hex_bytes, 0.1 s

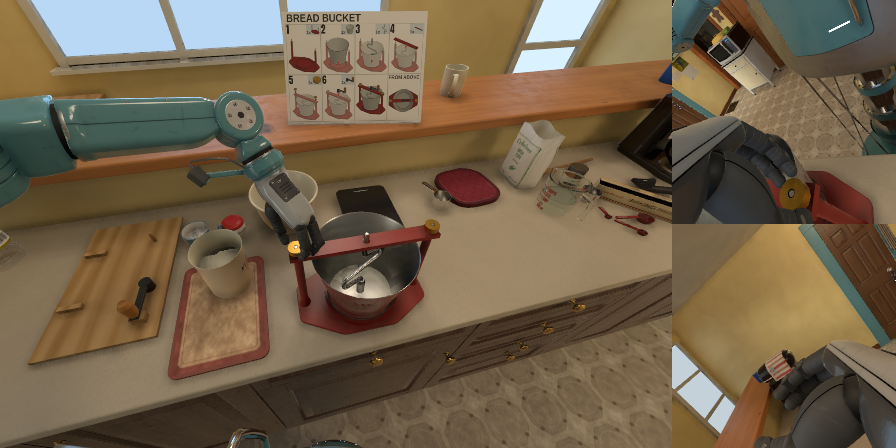R 483 61 355, 8 14 99, 100 0 -8, 40, tips 15 19 124, 21 74 125, 4 74 125. L -74 375 311, -2 100 0, -81 -1 58, 32, tips 15 -23 124, 24 -71 125, 6 -71 125. Base. Head 5 46. Camera 591, 0 72 70, 100 0 0

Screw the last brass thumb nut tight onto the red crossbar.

8008008008008008009488008008008008008008008008008037FB7FE8008095ACAAF800800800800800800800800800800800800800800
